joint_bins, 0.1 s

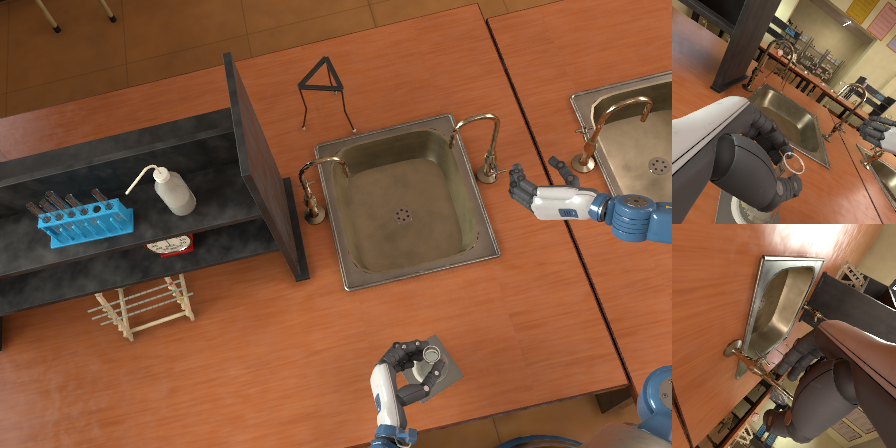R joints 79 121 -87 138 34 -27 -33, 517 -660 182, 68 -68 -27, 62 73 -30, 60, tips 21 26 177, 30 107 178, 6 107 178, -18 108 173, -39 111 155. L joints 72 45 -90 131 24 -24 127, 518 -134 131, -28 -89 -37, -95 31 -2, 29, tips 23 -39 177, 30 -89 178, 6 -89 178, -17 -84 172, -40 -88 156. Torso joints 182. Camera 358 169 1611, 32 -29 -90, -83 -55 -12

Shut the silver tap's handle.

128 128 128 128 128 128 128 112 128 128 128 128 128 128 128 128 128 128 128 128 128 128 128 128 128 128 128 128 128 128 54 129 129 128 128 126 128 128 126 128 128 127 128 128 127 128 128
